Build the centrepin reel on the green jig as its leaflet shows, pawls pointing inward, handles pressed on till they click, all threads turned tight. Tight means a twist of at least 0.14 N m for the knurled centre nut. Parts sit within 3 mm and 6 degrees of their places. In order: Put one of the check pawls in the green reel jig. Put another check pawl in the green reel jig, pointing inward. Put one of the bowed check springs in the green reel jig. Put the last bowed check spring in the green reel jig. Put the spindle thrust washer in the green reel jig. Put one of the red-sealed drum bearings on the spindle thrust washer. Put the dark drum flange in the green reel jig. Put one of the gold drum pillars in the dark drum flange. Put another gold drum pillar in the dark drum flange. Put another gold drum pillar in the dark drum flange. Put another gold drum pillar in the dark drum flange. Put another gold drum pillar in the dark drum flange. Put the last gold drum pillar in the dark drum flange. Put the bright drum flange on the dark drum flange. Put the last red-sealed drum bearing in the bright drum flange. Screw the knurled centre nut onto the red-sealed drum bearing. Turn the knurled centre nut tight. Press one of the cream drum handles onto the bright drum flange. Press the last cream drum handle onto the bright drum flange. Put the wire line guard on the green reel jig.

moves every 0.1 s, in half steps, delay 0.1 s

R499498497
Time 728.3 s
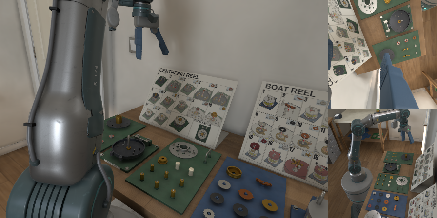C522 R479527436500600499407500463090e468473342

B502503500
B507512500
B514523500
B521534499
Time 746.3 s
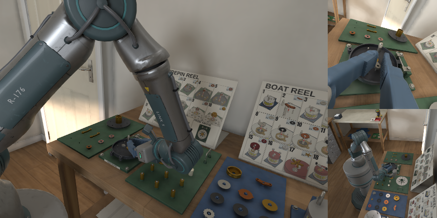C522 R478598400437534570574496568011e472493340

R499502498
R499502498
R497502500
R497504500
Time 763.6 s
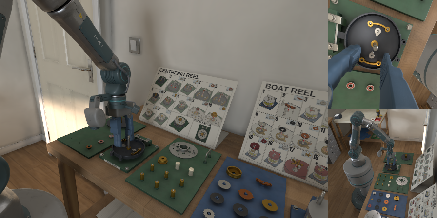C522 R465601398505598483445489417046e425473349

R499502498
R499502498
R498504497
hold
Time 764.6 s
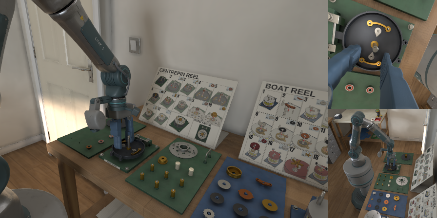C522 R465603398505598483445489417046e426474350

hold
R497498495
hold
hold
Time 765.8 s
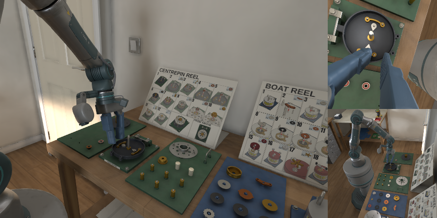C522 R459598398525593473445490417024e420473349

R448494498468496445500
R448496497468496443500
R448500497468496442500
R448504496469496446500
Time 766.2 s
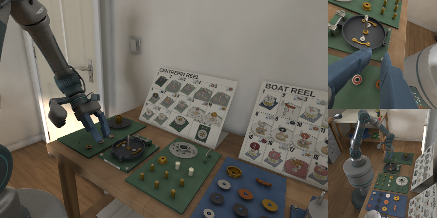C522 R448596398562565455445494416024e410478365

R452506496471498450500
R464508496478500462500
R476508496485500474500
R489504496491500486500
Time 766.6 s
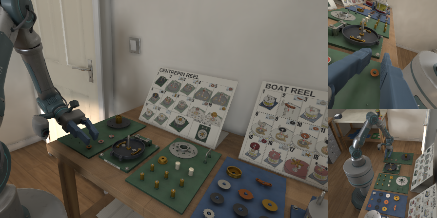C522 R439598398579531447445497416024e397492386

hold
hold
hold
hold
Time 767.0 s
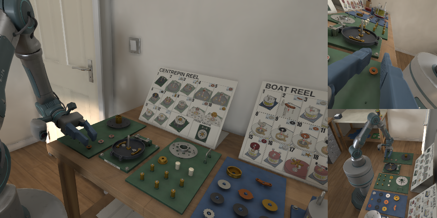C522 R438599398580527447445497416024e395496390

hold
R499508496
R499518496
R499520498
R501516497
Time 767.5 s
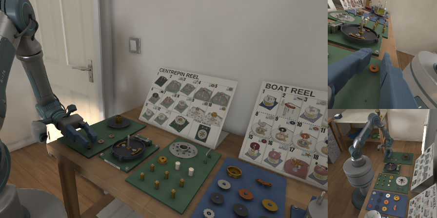C522 R438601398580527447445496416024e394498391

R502512499
R502508499
R500504500
hold
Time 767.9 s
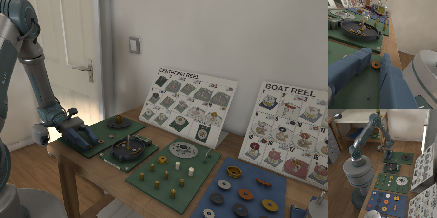C522 R438604398580527447445496416024e394500394

hold
R499498498500500500493
hold
hold
hold
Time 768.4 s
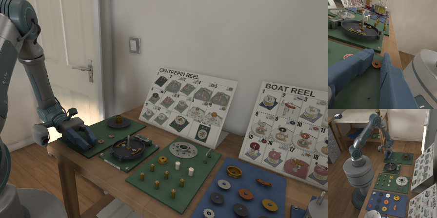C522 R438604398580527446445496416019e394500394

R499498498500500500496
hold
hold
hold
R501490497
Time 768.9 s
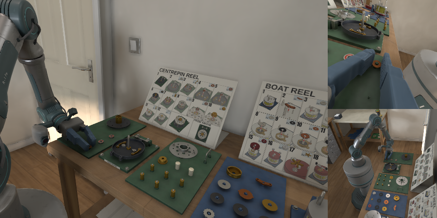C522 R438604398580527446445496416018e394500394

R503482497501500502496
R516470497501500502508
R533460497
R558454496499500498500
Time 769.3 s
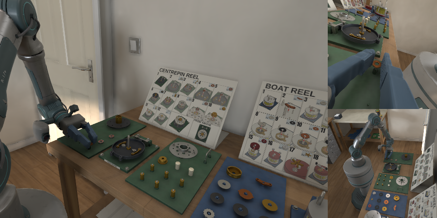C522 R441600398580528446445496416018e395497391

R580450493
R591452494
R593456493
R591464493
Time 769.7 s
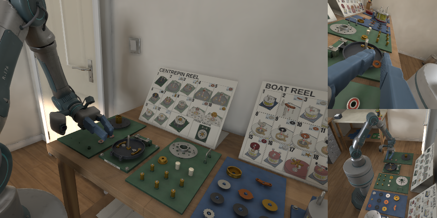C522 R458590397579528446445496417018e406491385

R585472494
R564486495
R541498496499498498500
R518502498
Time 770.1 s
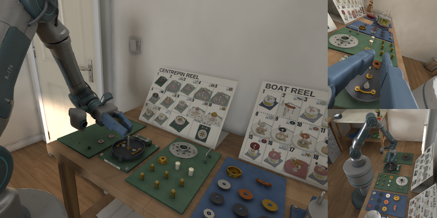C522 R473586396579528446445496417018e415488380

R504500499
hold
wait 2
R499502498
R499508498
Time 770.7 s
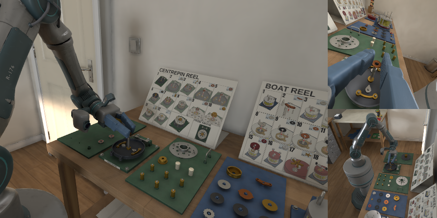C522 R476586396580527446445496416018e417488381

R499508498
R497504497
R497502497
R499504498
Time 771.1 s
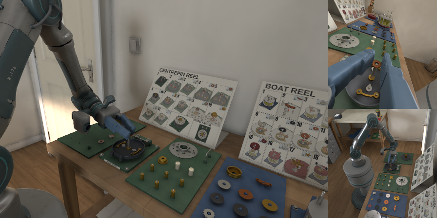C522 R476588396580527446445496416018e417489382

R499504498
R499504498
R499506496
R499508498
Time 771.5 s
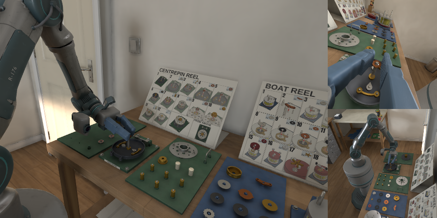C522 R476590396580527446445496416018e417490383

R499508498
R499508498
R499508496
R499508496
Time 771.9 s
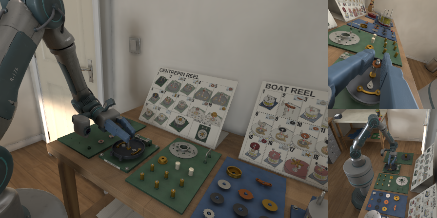C522 R476592396580527446445496416018e417491385

R499508498
R499510498
R499510498
R497508497
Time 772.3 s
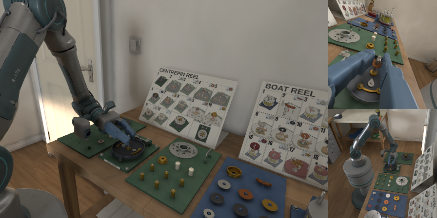C522 R476594396580527446445496416018e418493387

R497508497
R499508498
R499508498
R499508498
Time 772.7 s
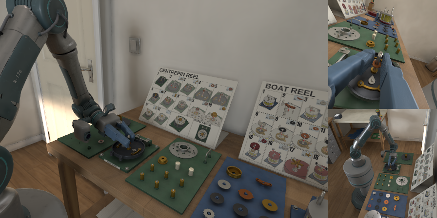C522 R476597396580527446445496416018e418494388

R499510498
R499510498
R499508496
R499506496
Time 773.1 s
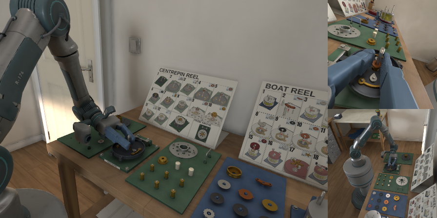C522 R476599396580527446445496416018e418496390

R499504498
hold
hold
hold
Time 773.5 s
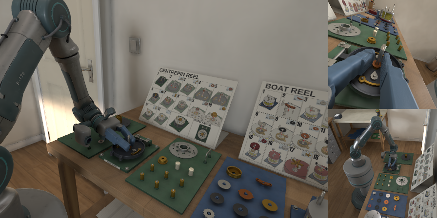C522 R476600396580527446445496416018e418497391

R499496496500500500510
R499498496500500500506
R499498498
hold
R499498498
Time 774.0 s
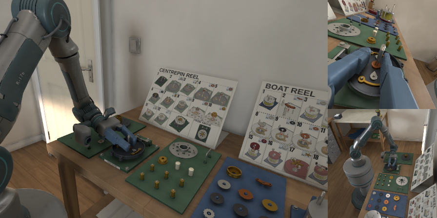C522 R476600396580527446445496416026e418497391

R496498495
hold
hold
hold
R499494496
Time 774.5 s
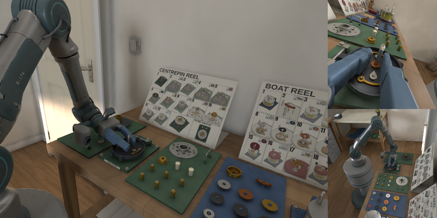C522 R475600396580527446445496416024e418497391

R497490497500500500503
R488480502
R475472508
R453472519
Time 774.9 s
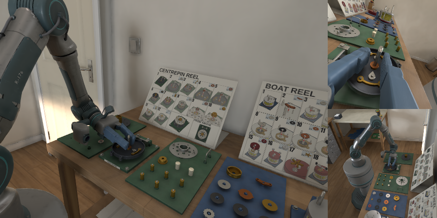C522 R474598396580527446445496416027e417495390

R435482527
R423494533
R418502533
R424510533
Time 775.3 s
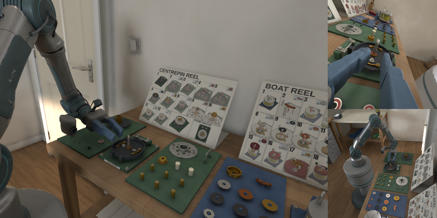C522 R459595403580527447446496416027e409495390

R433514527501502502500
R450514520
R468512512
R487508504
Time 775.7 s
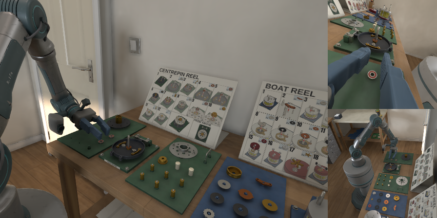C522 R446598409580527446445495417027e401499394

hold
hold
R499508498
R499516498
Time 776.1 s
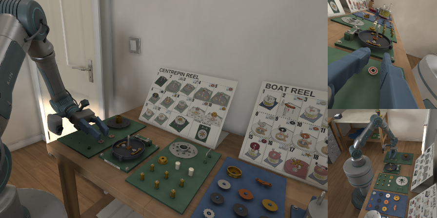C522 R446599409580527446445495417027e400500395

R499518498
R499516498
R499512498
R500508500
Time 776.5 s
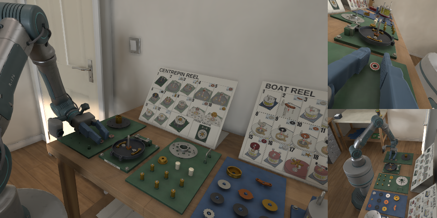C522 R445604409580527446445495417027e399503397

hold
R499500498
R499500498500498500492
hold
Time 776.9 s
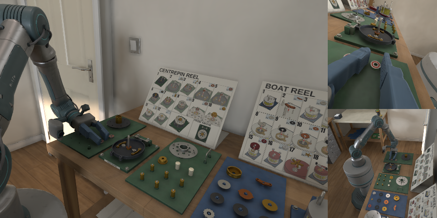C522 R446604409580527446445496417027e399504398

hold
hold
R499500496500500500496
hold
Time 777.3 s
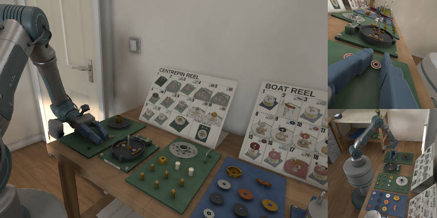C522 R446605409580527447446496416021e399504398

hold
R499492496
R501482496
R512466492
R525456486
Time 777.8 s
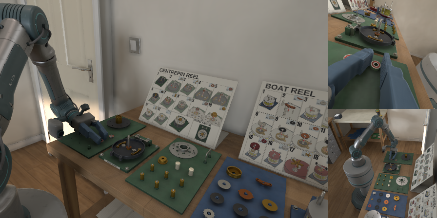C522 R446603409580527447446495416021e399503397

R545448478
R562444470
R573446465
R576452463
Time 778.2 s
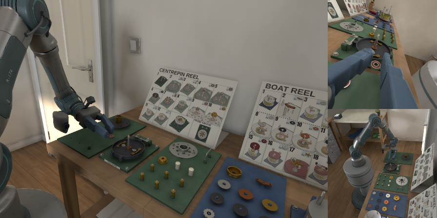C522 R455593405580528446445495416021e405494389

R573460465
R567468466
R550484474
R531498484
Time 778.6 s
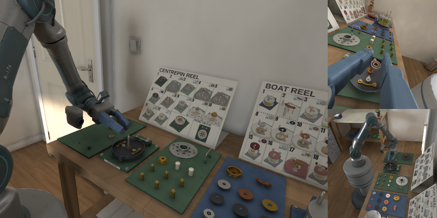C522 R471585398580527446445495416021e414487380

R512502492
hold
R499498498500500500500
R499498498
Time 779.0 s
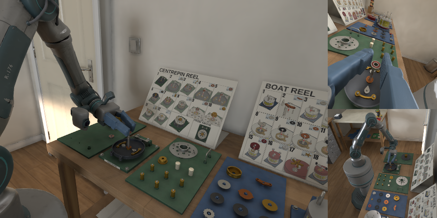C522 R475585396580527446446495416021e416487379

hold
R499502496
R499506498
R499506498
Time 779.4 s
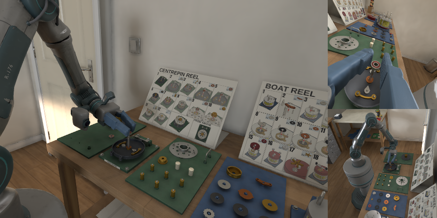C522 R475585396580527446445495416021e416487380

R499504498
R499504496
R499504496
R499504498
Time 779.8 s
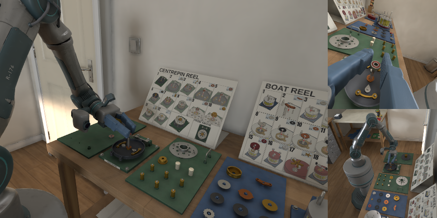C522 R476587396580527446445495416021e417488381

R498504499
R498504499
R499506498
R499508498
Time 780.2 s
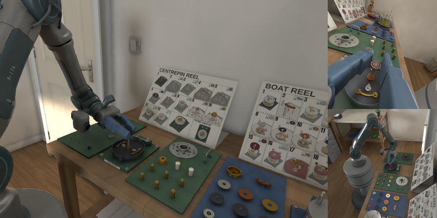C522 R475588396580527446445495416021e417489382

R499508496
R499508496
R499508498
R499510498
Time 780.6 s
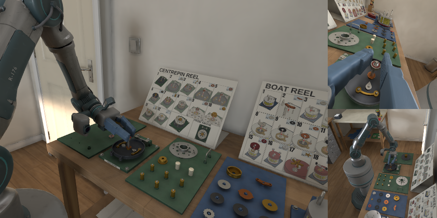C522 R476590396580527446445495416021e417490384

R499510498
R499508496
R498508499
R499508498
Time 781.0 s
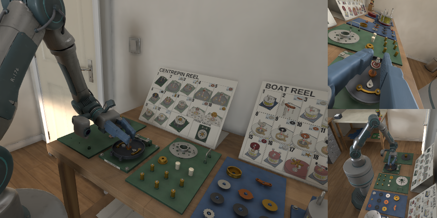C522 R476593396580527446445495416021e417492385

R499508498
R499508496
R499508496
R499508498
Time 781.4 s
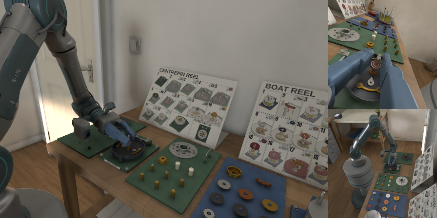C522 R476595396580527446445495416021e418493387

R499510498
R499510498
R499508496
hold
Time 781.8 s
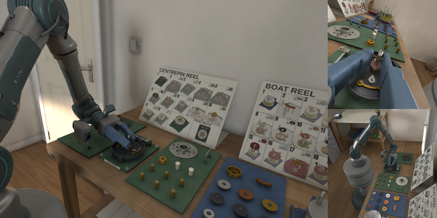C522 R476598396580527446445495416021e418495389

hold
hold
R499498498500500500510
R499498498500500500506
hold
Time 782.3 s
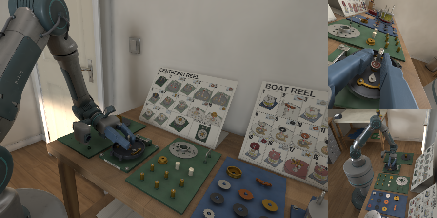C522 R476598396580527446446495416021e418495389

hold
R497496497
R496498495
R496498495
